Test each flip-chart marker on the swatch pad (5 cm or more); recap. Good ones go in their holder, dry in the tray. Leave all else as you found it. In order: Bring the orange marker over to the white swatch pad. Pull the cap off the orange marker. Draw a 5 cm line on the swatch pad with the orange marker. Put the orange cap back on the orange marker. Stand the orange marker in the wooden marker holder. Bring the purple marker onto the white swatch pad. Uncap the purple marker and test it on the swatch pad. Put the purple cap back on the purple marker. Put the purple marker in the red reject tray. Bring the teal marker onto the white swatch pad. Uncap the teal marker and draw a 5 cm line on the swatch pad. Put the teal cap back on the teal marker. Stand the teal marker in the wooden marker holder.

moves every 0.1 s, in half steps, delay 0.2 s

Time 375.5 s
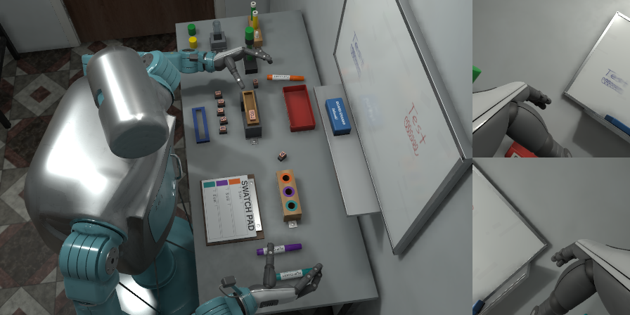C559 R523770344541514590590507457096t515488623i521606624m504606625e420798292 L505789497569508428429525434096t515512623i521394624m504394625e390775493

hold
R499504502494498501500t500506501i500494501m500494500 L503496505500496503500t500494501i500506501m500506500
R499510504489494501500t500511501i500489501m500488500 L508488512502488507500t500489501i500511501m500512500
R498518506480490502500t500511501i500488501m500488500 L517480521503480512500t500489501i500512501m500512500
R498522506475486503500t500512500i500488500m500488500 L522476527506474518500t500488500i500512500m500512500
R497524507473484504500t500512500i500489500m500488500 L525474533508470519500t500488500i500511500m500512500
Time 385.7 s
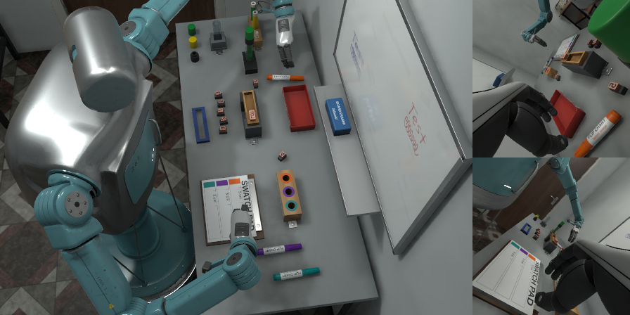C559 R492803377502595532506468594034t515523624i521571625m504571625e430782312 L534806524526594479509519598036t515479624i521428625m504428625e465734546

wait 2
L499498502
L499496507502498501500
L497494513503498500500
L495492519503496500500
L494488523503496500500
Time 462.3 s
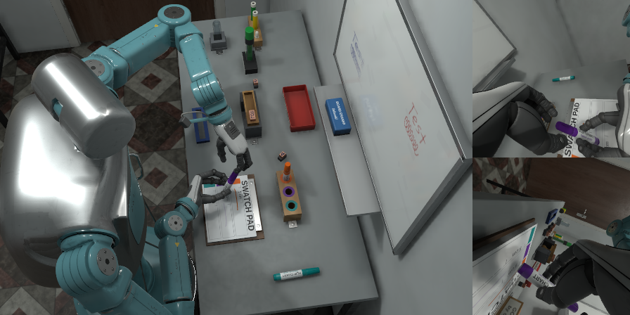C559 R481812412587541528472494596014t517530625i521557626m504560625e454797305 L486788417489599488422499563034t515477625i521429625m504429625e449749508

R496502492490502538500
R497504490490502538500t501519494m500495499e537470504
R499504489491502537500
R500506490491502537500
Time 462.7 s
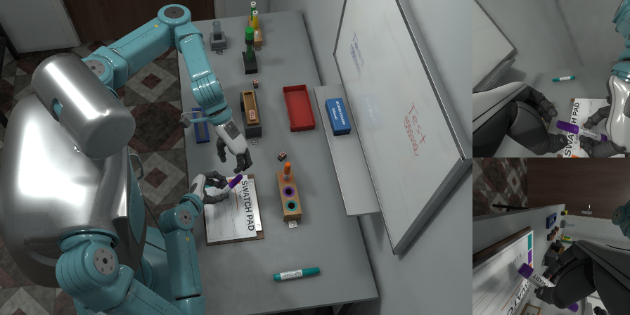C559 R480814410573565523476493597014t517530625i521557626m504560625e461793305 L486788417489599488422499563034t515477625i521429625m504429625e449749508

R499510492491502537500 L502500501
R499510492491502537500 L508500499498504499500
R499510492491502537500 L515504497501512496500
R500512490490502538500 L510526490502524494500
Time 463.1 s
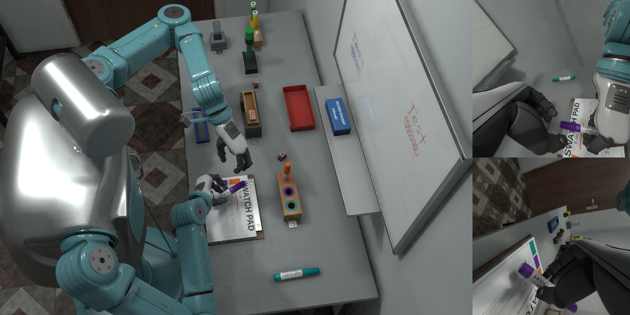C559 R479816408553583517479493597014t517530625i521557626m504560626e467787306 L486788417489599488422499563034t515477625i521429625m504429625e449749508

R500512490491502537500 L504548485505532491500e507516491
R499514492491502537500 L501560480503536490500e508524486
R499514492491502537500 L499562479503538490500e510524485
R501514493493502535500 L501564480503538490500
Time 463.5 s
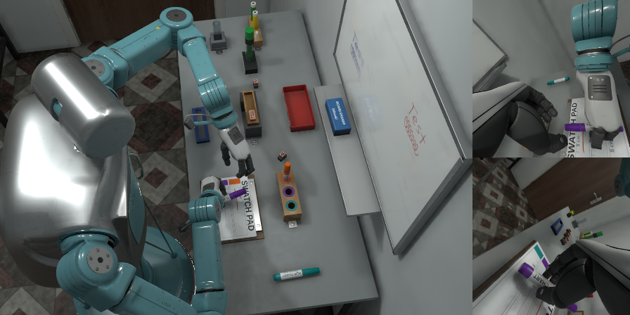C559 R478819405529595511482495598014t517530625i521557626m504560626e471783306 L489793416491599491433501574034t515477625i521429625m504429625e450751506

R501514493493502531500 L501564480504536488500
R499518494495500522500 L499564479504536488500
R500520497 L500566477503534490500
R500514500 L503564477502522494500
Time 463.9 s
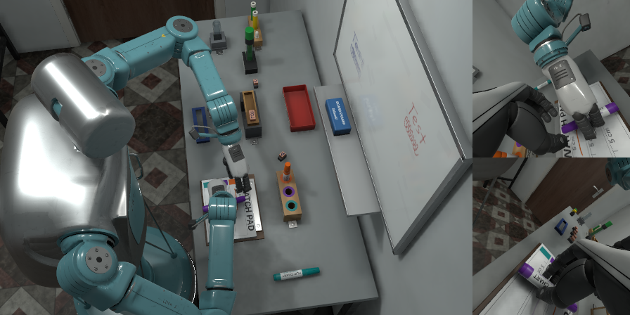C559 R477822404504600505485496599014t517530625i521557626m504560626e473781307 L489807411497600495456503590034t515477625i521429625m504429625e453756502

R500506500500500500500 L506560479
Rt500519494i499488496m500495498 L504550488
L501536496498500499500
L500518500
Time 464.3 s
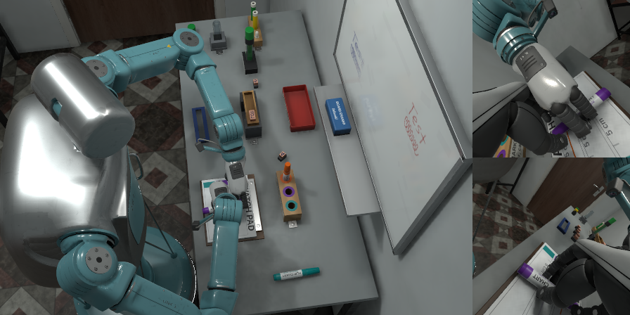C559 R477824403500600504484496599014t517530625i521557626m504560626e473781307 L490820407501600497472503596034t515477625i521429625m504429625e455763496

hold
hold
R500502500 L502504501500502500500t500495500i500502500m500503500
L502502501500506500500t500493500i500504500m500505500
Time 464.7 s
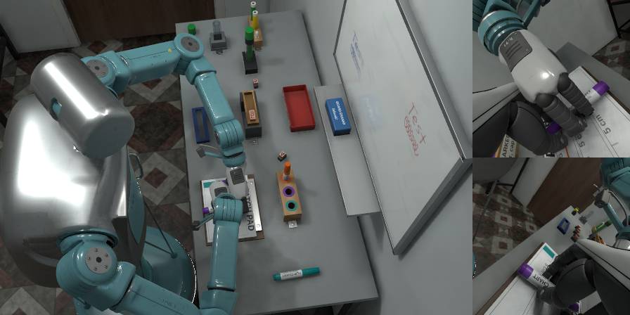C559 R477824403500600504484496599014t516530625i521557626m504560626e473781307 L490825406502600497472504596034t515478625i521429625m504429625e455765496

Li500504500m500505500
Lt499493499i500504500m500505500
Lt499494499i500504500m500505500
Lt500495500i500504500m500505500
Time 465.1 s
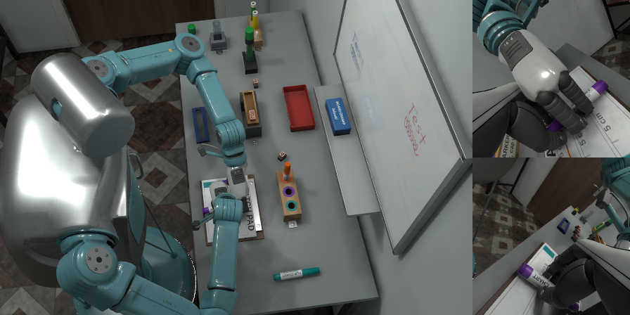C559 R477824403500600504484496599014t516530625i521557626m504560626e473781307 L490824406501600497475503597025t516473625i521433625m504434625e455765495

Lt500496500i500505500m500505500
Lt500496500i500505500m500505500
L500502500t500494500i500505500m500500499
Lt500496499i500501500m500502499
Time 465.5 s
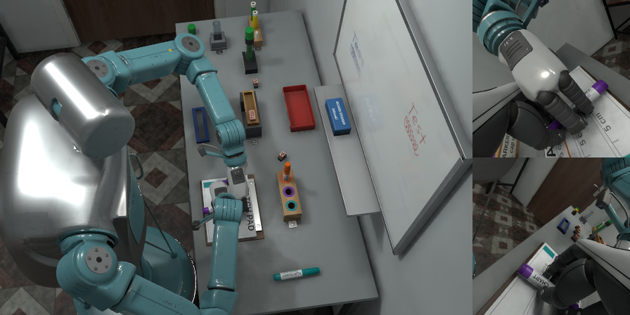C559 R477824403500600504484496599014t516530625i521557626m504560626e473781307 L490825406502600497475504597016t515469625i521438625m504439626e455765495

Rt500514496i499491497m500496498 Lt501490497i500504498m500504498
R500500500t500505499i500497499m500499499 Lt501485495i499508497m500506498
R500498500t500499500i500501500m500501500 Lt501484494i499510496m500506497
Rt500499500i500501500m500501500 Lt501484495m500507498
